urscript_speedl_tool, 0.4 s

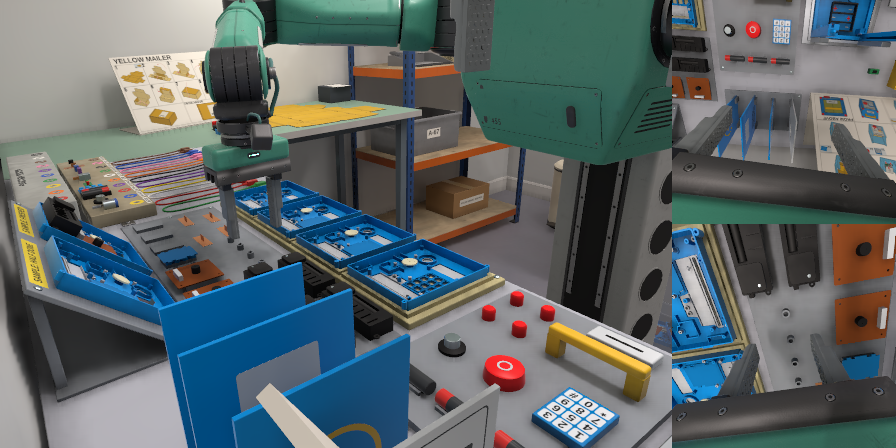R -130 255 660, 0 100 0, -83 0 -56, 57. L 107 13 246, 0 100 0, 47 0 -88, 110. Camera 307, -2 37 93, 100 5 0

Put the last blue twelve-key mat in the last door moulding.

speedl(in_tool([-0.125, 0.172, 0.003, 0.00, 0.00, 0.00]), a=5) # right
rq_move(123) # right
speedl(in_tool([0.000, 0.000, 0.000, 0.00, 0.00, 0.00]), a=5) # left
rq_move(0) # left
